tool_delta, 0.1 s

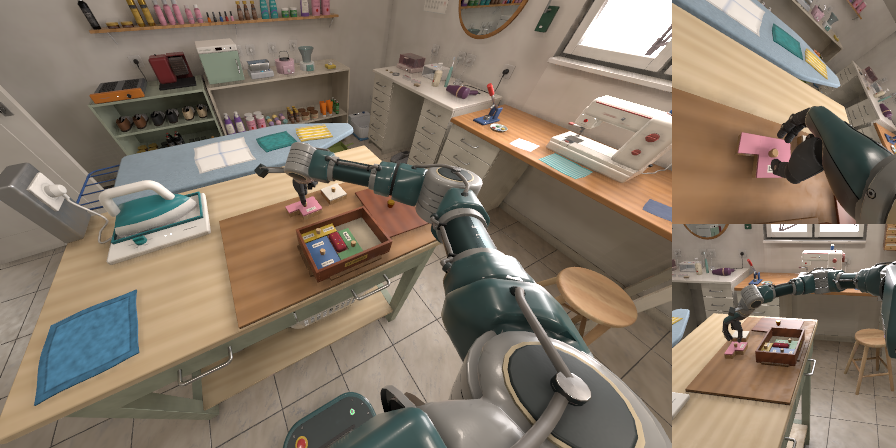R -110 494 558, 0 100 0, -14 0 99, 34, tips 14 22 124, 24 71 125, 6 71 125, -10 40 66, -21 39 59. Base. Head -26 48. Camera 571, 0 75 66, 100 0 0

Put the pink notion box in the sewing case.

R499500504500500500498t501502500i500498500m500498500r500500500l500500500 B500500500
